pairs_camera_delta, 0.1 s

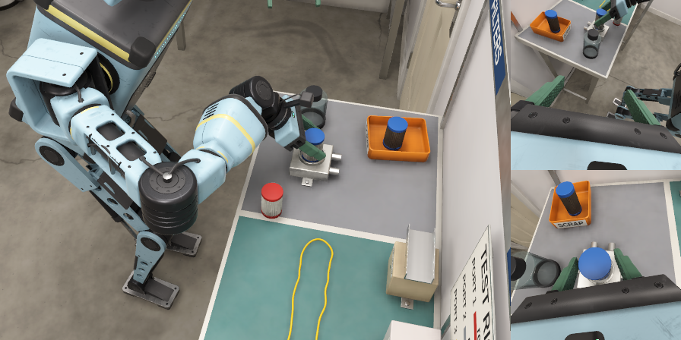R 138 -61 1281, 70 42 58, 7 76 -64, 64. L 97 -424 1442, 4 100 2, -100 4 -1, 110. Camera 1028, 0 -63 -77

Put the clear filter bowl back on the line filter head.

R: position x=-18 y=-18 z=-22 rotation rx=-2.1 ry=-5.0 rz=+1.5 grip=+1 | L: position x=-1 y=+0 z=+0
